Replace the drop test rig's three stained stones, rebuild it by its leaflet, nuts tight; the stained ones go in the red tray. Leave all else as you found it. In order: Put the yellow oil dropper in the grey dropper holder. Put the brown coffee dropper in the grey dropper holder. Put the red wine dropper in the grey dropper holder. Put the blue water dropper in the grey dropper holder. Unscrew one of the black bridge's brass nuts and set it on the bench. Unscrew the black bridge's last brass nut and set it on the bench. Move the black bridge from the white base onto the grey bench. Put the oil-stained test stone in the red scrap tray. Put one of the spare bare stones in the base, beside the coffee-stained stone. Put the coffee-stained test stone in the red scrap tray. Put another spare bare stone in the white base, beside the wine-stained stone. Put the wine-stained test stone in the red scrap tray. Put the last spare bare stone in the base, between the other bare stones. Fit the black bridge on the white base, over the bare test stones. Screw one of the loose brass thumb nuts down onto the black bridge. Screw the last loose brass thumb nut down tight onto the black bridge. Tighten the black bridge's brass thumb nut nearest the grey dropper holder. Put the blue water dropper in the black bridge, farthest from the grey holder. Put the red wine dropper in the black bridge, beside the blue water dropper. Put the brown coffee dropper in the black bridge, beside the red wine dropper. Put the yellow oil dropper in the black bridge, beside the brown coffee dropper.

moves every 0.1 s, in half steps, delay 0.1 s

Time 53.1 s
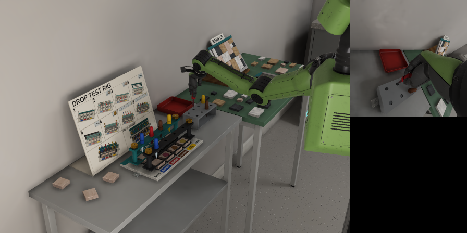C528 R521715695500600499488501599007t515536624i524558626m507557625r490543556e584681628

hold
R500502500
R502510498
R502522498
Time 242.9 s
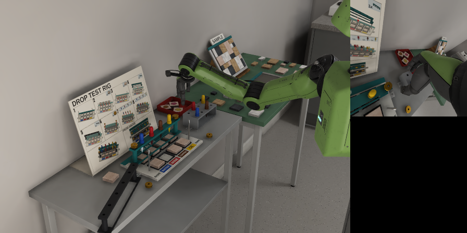C528 R502706662500600500490500599055t515512624i524582626m506582625r490540566e577682620

B523502570
B520501560
B516501548
B511501534
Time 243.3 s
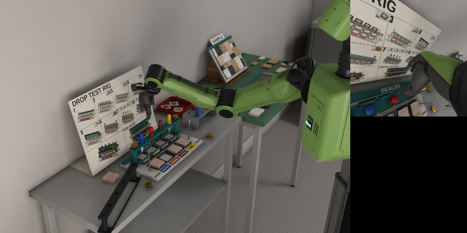C528 R468706633500600500471500596055t515512624i524582626m506582625r490540566e548682606

R504498504 B505500518
hold
R504498504
hold
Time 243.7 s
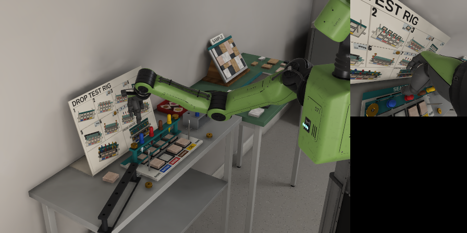C528 R461706625500600500466500594055t515512624i524582626m506582625r490540566e540682600

hold
hold
hold
hold
